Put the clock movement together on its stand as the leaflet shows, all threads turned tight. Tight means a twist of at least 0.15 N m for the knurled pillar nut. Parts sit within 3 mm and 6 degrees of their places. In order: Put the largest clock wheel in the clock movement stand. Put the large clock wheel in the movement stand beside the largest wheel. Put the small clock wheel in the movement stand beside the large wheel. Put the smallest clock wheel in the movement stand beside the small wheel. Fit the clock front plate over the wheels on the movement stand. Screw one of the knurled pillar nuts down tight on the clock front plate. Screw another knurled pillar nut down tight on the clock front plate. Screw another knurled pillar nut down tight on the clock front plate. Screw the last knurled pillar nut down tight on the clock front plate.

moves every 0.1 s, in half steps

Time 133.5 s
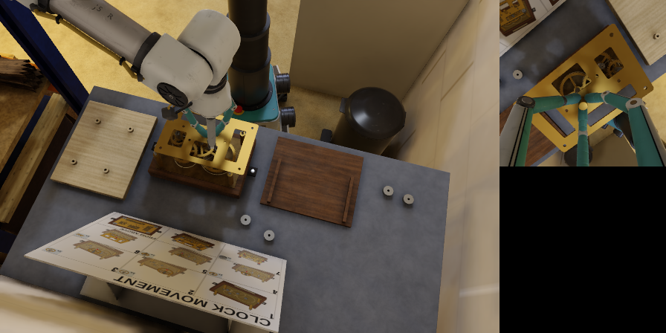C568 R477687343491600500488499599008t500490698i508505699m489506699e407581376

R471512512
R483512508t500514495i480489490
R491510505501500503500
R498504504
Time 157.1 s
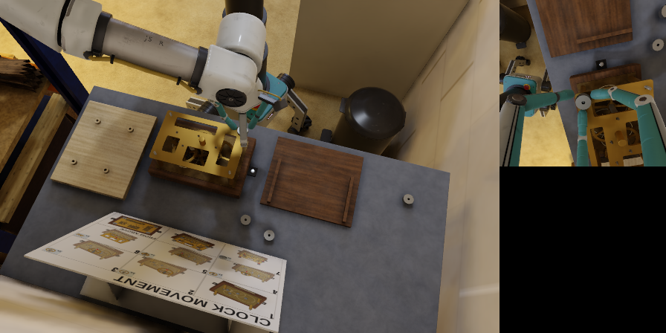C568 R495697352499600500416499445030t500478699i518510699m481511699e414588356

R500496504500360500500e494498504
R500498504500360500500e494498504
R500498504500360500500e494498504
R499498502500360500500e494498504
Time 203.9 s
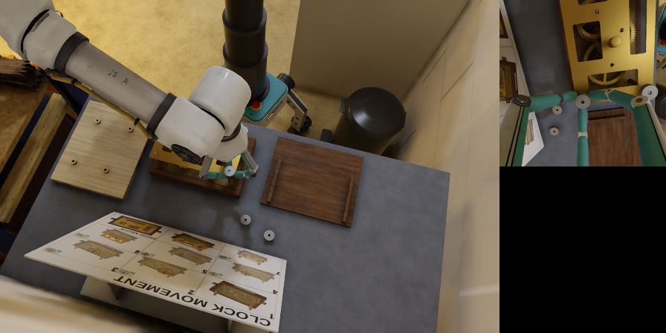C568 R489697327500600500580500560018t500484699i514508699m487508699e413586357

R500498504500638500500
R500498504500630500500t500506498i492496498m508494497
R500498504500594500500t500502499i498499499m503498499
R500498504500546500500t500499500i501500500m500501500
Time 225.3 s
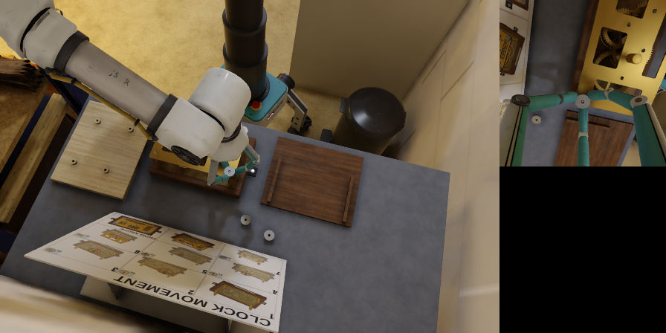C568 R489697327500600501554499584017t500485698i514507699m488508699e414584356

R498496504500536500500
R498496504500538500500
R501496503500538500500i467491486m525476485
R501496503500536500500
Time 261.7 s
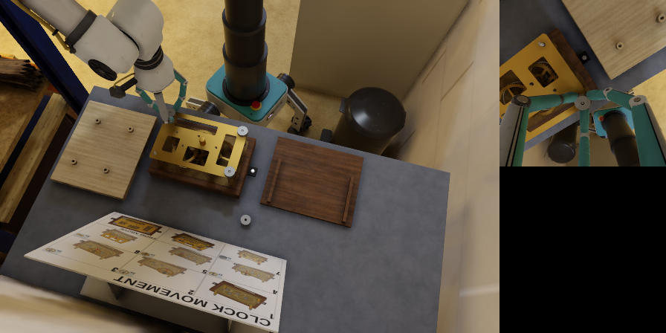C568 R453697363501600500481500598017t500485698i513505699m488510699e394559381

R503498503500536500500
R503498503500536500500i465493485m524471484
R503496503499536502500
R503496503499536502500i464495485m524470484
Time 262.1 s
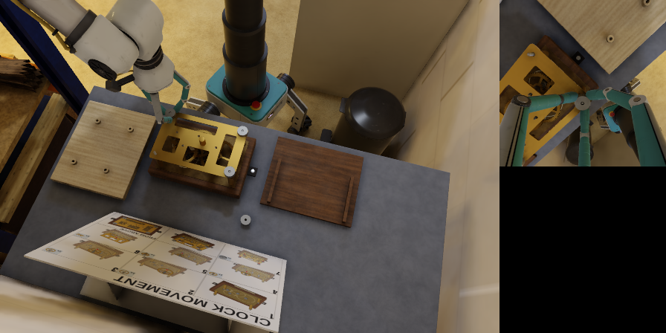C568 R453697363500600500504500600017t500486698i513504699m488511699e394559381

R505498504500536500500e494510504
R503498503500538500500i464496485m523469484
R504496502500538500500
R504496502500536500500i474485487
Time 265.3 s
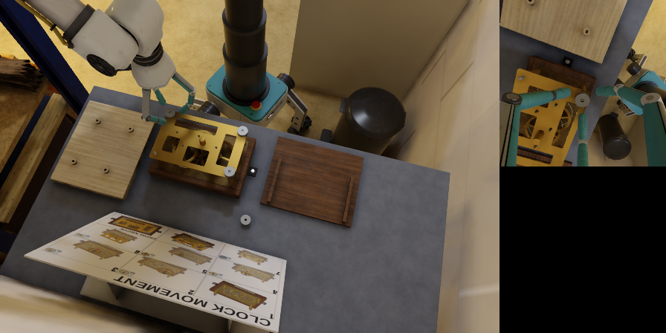C568 R453695364500600500543500590045t500472699i527515700m476514699e392560383

R504484502
hold
hold
hold
R501502503
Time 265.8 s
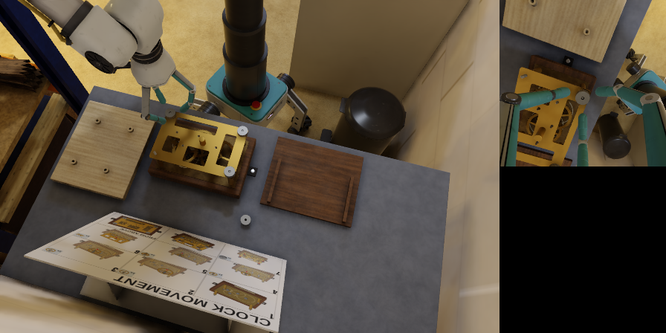C568 R453694363500600500543500590046t500471699i526515699m475514700e392559384

R500508504
R500514504
R500516504
R501512503
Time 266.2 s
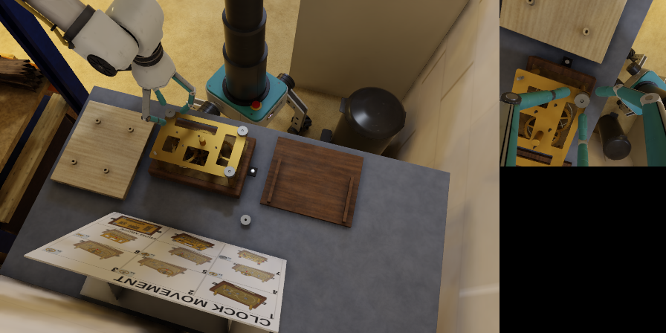C568 R453696364500600500543500590046t500471699i526515699m475514700e392560383

R503508503
hold
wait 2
Rt500502500i498499500m502499500
Rt500505500i496498500m504498500
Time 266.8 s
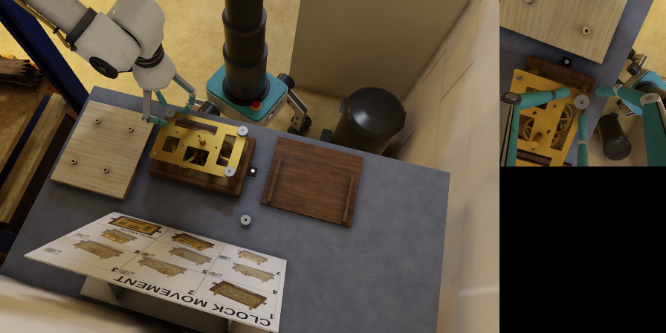C568 R453697364500600500543500590045t500471699i526515699m475514699e393560382

Ri496498500
Rt500505500i496498500m504498500
Rt500501500i499500500m501499500
Rt500507498i491495497m509495497
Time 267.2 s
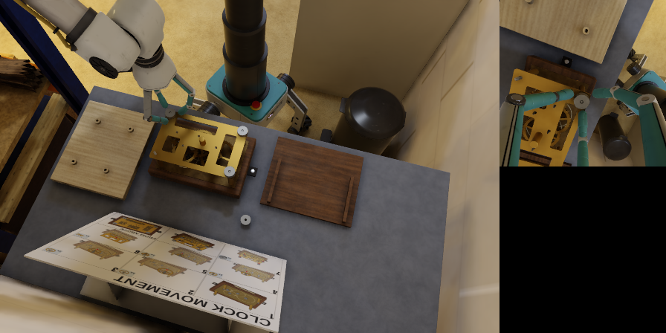C568 R453697364500600500543500590035t500477699i521512699m480512699e393560382

Rt500501500i498499500m502499500
Rt500506499i492495498m508495498
R502498501499492502500t500513496i484491494m516491494
R502498501499454502500t500498501i502501501m497502501
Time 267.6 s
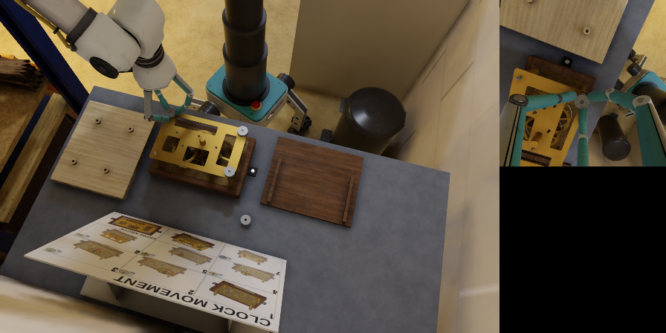C568 R453697364500600500542500591020t500482698i513508697m486508698e393560382

R501498503500410500500m494503502e503494497
R501498503500376500500t500494502i507504503m493504502
R501498503500372500500t500498501i504502501m497502501
R501498503500406500500i501500500
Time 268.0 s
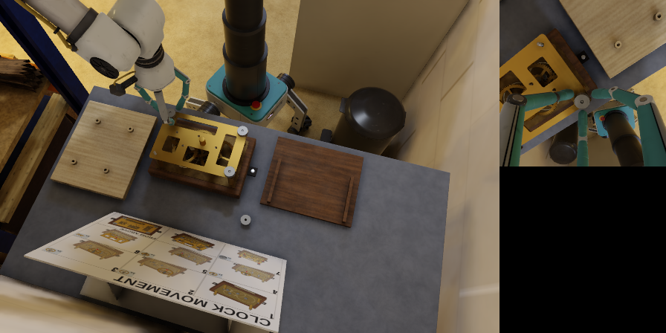C568 R453697364500600500475500597033t500477700i520512700m480512700e394559381

Rt500501500m501499500
hold
hold
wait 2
R502500501t500504500i498499500m503499500
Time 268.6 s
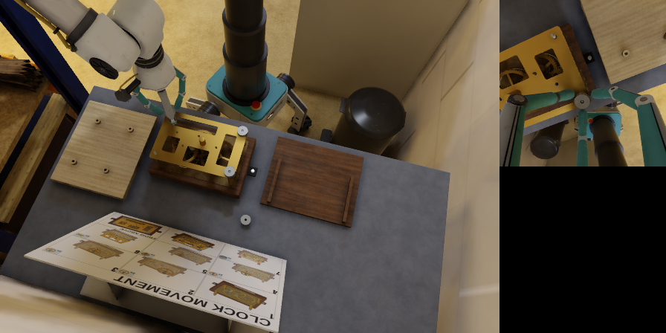C568 R453697364500600500463500593031t500478700i520511699m481511700e395558380

Rt500506500i496498500m505498500
Rt500506500i496498500m505498500
Rt500506500i496498500m504497500
Rt500501500i496498500m501499500
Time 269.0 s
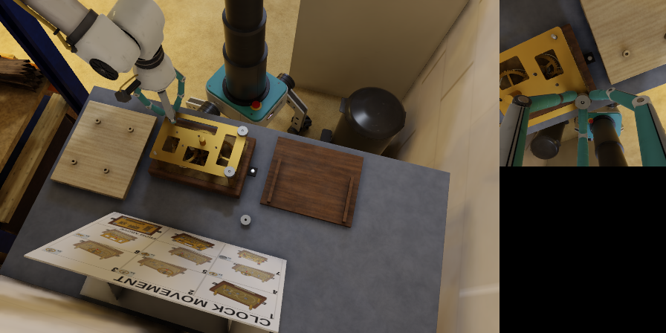C568 R453697363500600500463500593022t500484700i515509699m485509700e395558380

Rt500500499i496498500
Rt500505498i497498499m504497498
Rt500511497i492495497m510494496
Rt500513497i490494496m513493496
Rm512493496
R502498505500502500500i490493496
R502498505500514500500m512492495
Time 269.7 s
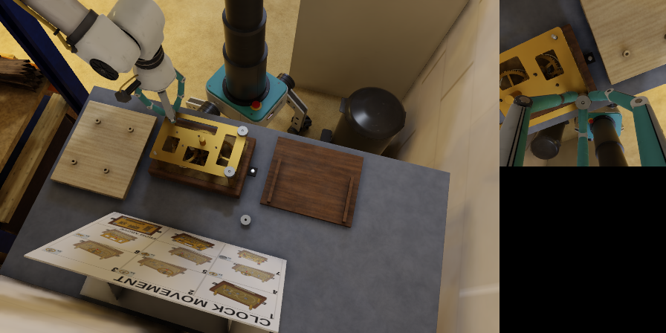C568 R453697363500600500463500593019t500485700i514508699m486508700e395558380

R502498505500526500500t500511496i489493495m513492495
R500498504500526500500t500513496i487492495m514491495
Rt500514495i485492494m515490494
R501498503i484493494
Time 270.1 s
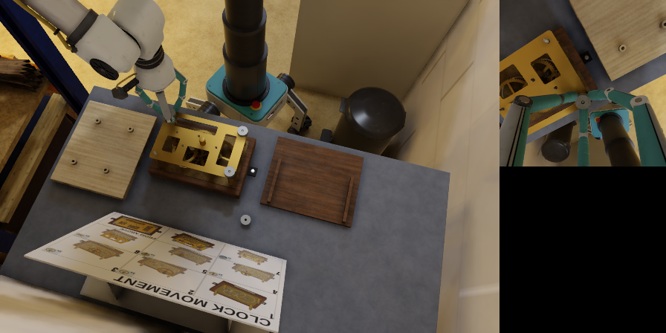C568 R453697363500600500474500597018t500485700i514507699m487509699e395559380

Rm514489494
Rm514488494
Rt500517494i480491492m517486492
Rt500524491i471486487m527480487
R501498503499502502500t500526490i469485486m528479486
R501498503499514502500i469485485m528479485
R501498503500526500500e494508504
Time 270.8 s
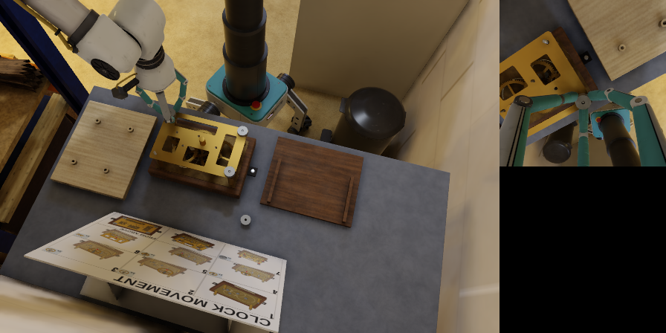C568 R453697363500600500477500597017t500486699i514507699m487509699e395559380

R501498503500534500500
R500498504500538500500
R500498504500538500500t500525490i467486485m526477486
R500498504500538500500
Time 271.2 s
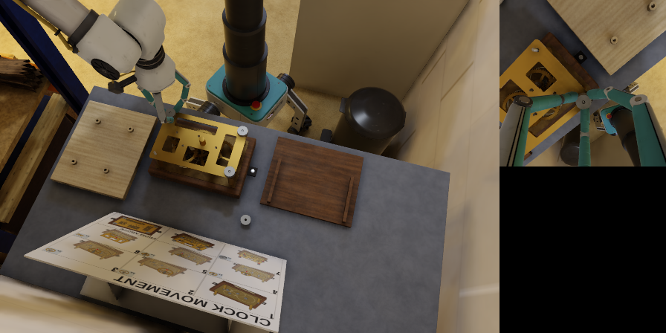C568 R453697363500600500495500600017t500486699i515505699m489510699e394560381

R498496504500538500500i466490485m524475486
R498498504500536500500i465491485m522474486
R498498504500528500500
Ri464492485m521472486
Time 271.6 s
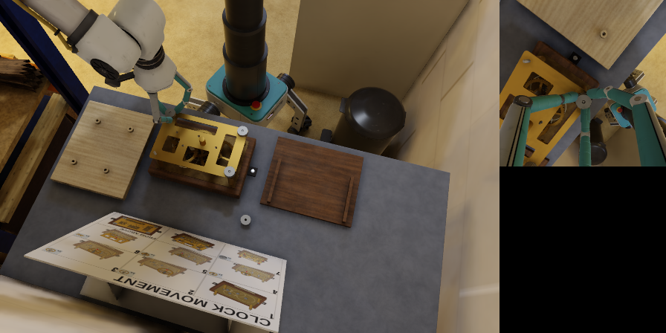C568 R453697363501600500518500598017t500486699i516504699m490511699e393560381

hold
Ri463493485m521471486
hold
R498496504499502502500
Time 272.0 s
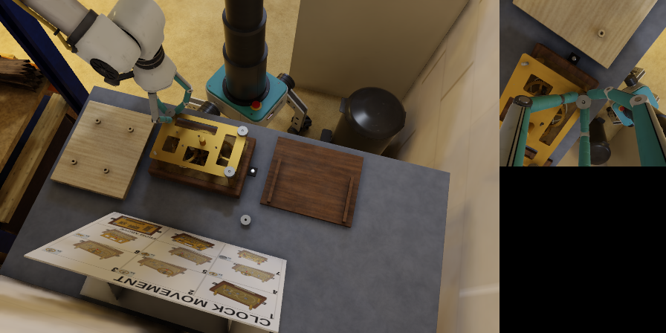C568 R453697363501600500520500598017t500486699i515505699m489510699e393560381

R500498504499512502500t501525490i463493485m521471486
R500498504500524500500
R501498503500534500500
R499498502500536500500
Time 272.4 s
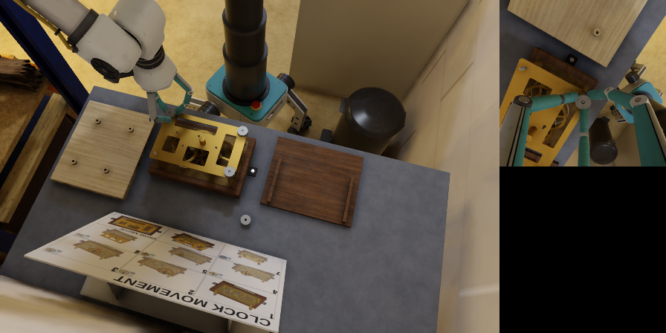C568 R453697363500600500530500595017t500486699i514506699m489509699e393560381

R501498503500526500500t501525490i463494484m522470485
hold
R501496503500506500500
Rt501525490m521469485
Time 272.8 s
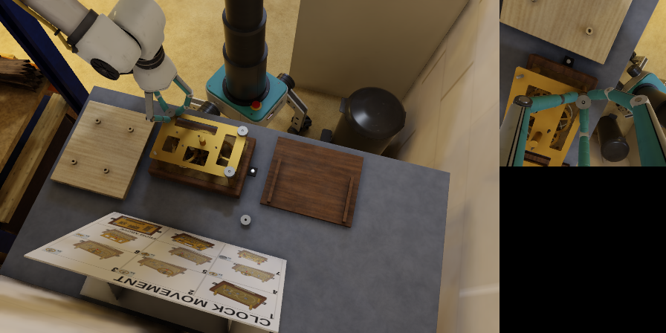C568 R453697363500600500540500592017t500486699i514506699m489509699e393560381

hold
R500498504500504500500
R500498504500510500500t501525490i462495484m521468485
R501498503500518500500
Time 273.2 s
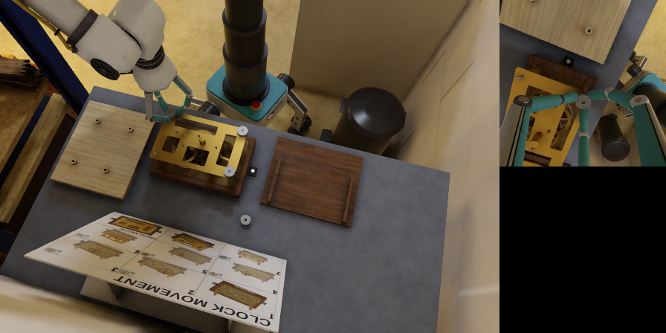C568 R453697363500600500541500591017t500486699i514506699m488509699e393560381

R501498503500522500500
R501498503500524500500
hold
hold
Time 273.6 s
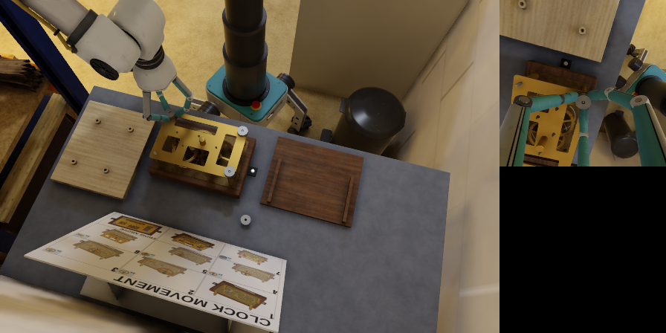C568 R453697363500600500551500586017t500486699i514507699m488509699e393561381

hold
R501498503500504500500t501525491i462496484m521468485
hold
Rt501519493i474491489m520481489
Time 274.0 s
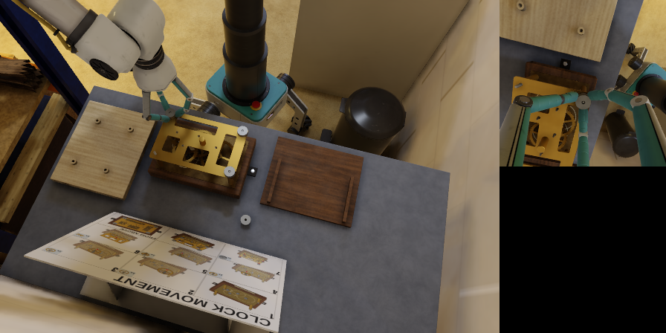C568 R452697363500600500553500585015t500488699i514508699m486497698e393561381

Rt500506498i490499497m506491497
Rt500495501i504498501m494519506
Rt500494501i505498501
Rt500494501i504499500m494518504
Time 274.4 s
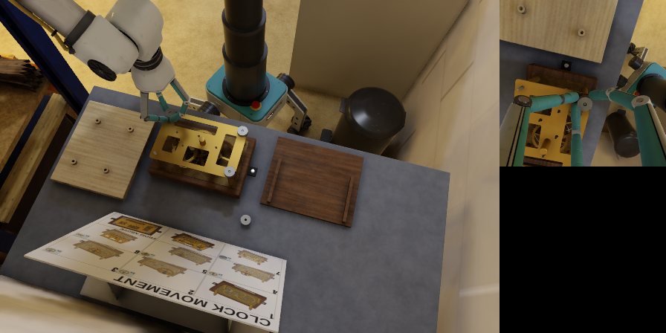C568 R452697363500600500554500584019t500485699i516508699m485498699e393560382

Rt500496501i502500500m497514502
Rt500494500i504503500m496509500
Rt500493500i505504500m495507500
R501498503i503503500m496504500
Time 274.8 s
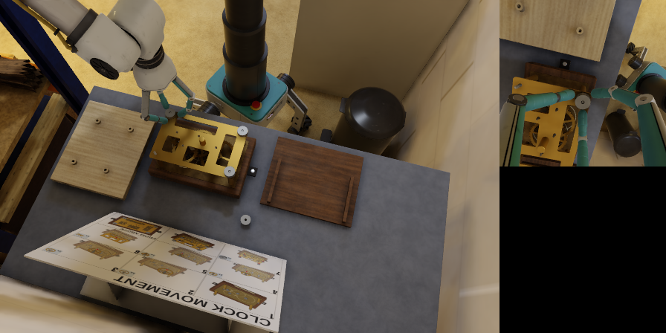C568 R453697363500600500553500585033t500478699i521511699m480512699e393561382

Rm499501500
R501496503
R504482500e493498510
R512466497497498501500e491494516
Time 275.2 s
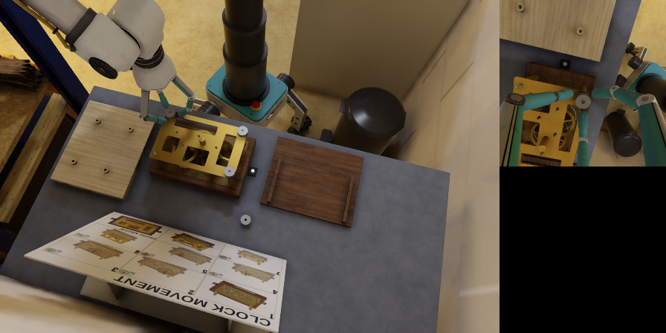C568 R453696363500600500553500585035t500476699i521512699m480512699e393560382

R535452484486488503500e494500508
R557450472472476505500
R577462463457460508500
R583478459449450509500
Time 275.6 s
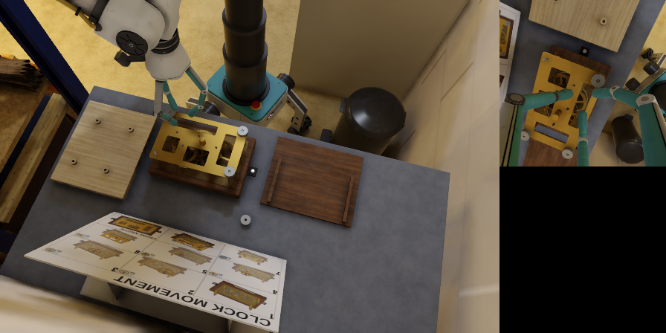C568 R462689357499599483539516591035t500476699i521512699m480512699e393562381

R584490455445440511500
R581496452446432514500
R580498445455422520500
R577500437465416526500
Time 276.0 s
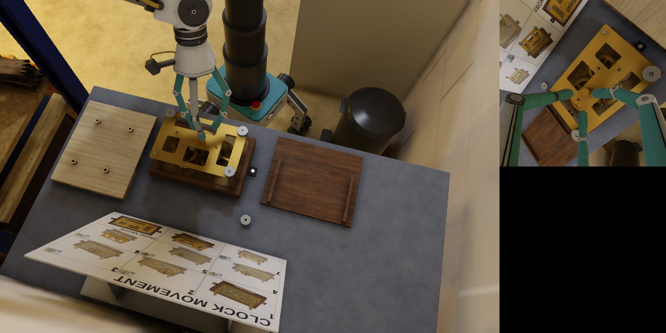C568 R476688347504590456498544590035t500476699i521512699m480512699e399571370

R571498426478412532500
R563498418489412537500
R555496411504414541500
R550496404518416540500
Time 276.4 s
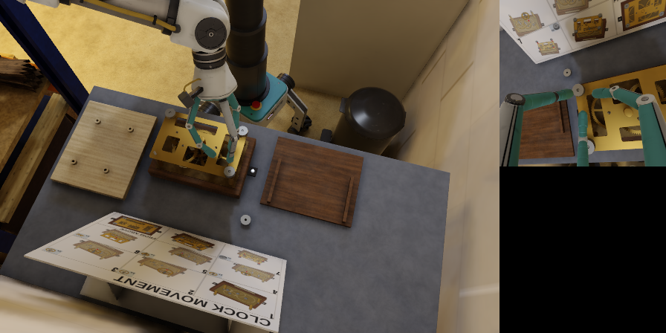C568 R487688332508589455445542573035t500476699i521512699m480512699e405576364

R542496401533424536500
R536496400543432531500
R534500399550440526500
R536512400550446519500
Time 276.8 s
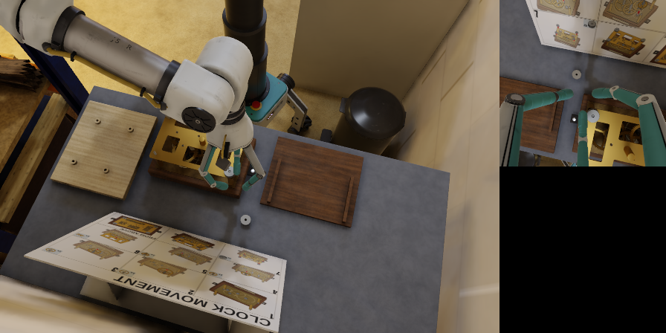C568 R493689316503598481415512552035t500476699i521512699m480512699e411583358

R533540412543458512500
R527570431532472507500
R515588461518484503500
R504588484
